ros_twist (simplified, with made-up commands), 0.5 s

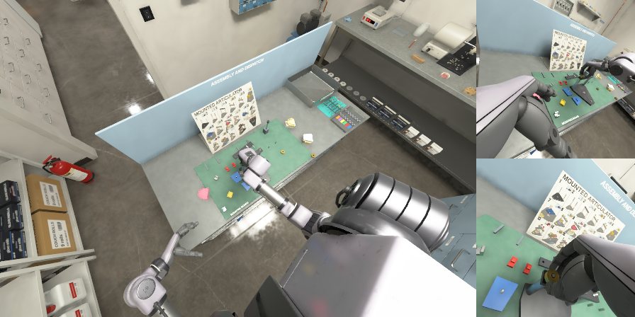R 406 -318 145, 4 -1 -100, 92 -38 4, 19, tips 15 31 124, 22 66 126, 5 64 125, -11 40 61, -27 38 56. L 298 93 244, -50 -67 -55, -86 47 21, 96, tips 15 12 123, 26 -105 124, 5 -106 125, -16 -106 122, -40 -102 103. Base. Head -48 66. Camera 200 -44 962, 27 -30 -91, -74 -67 0

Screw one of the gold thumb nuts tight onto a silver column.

right_twist: {linear: {x: 0.000, y: -0.002, z: -0.002}, angular: {x: 0.00, y: 0.00, z: -0.09}}
right_gripper: {position: 0.004}
right_thumb: {thumb_x: 0.000, thumb_y: 0.000, thumb_z: 0.000}
right_index: {index_x: 0.000, index_y: -0.002, index_z: 0.000}
right_middle: {middle_x: 0.000, middle_y: 0.000, middle_z: 0.000}
right_ring: {ring_x: 0.000, ring_y: 0.002, ring_z: -0.008}
right_little: {little_x: 0.000, little_y: 0.002, little_z: -0.007}
left_twist: {linear: {x: 0.000, y: 0.000, z: 0.000}, angular: {x: 0.00, y: 0.00, z: 0.00}}
left_gripper: {position: 0.096}
left_thumb: {thumb_x: 0.000, thumb_y: 0.000, thumb_z: 0.000}
left_index: {index_x: 0.000, index_y: 0.000, index_z: 0.000}
left_middle: {middle_x: 0.000, middle_y: 0.000, middle_z: 0.000}
left_ring: {ring_x: 0.000, ring_y: 0.000, ring_z: 0.000}
left_little: {little_x: 0.000, little_y: 0.000, little_z: 0.000}
cmd_vel: {linear: {x: 0.000, y: 0.000}, angular: {z: 0.000}}
head: {pan: 0.00, tilt: 0.00}
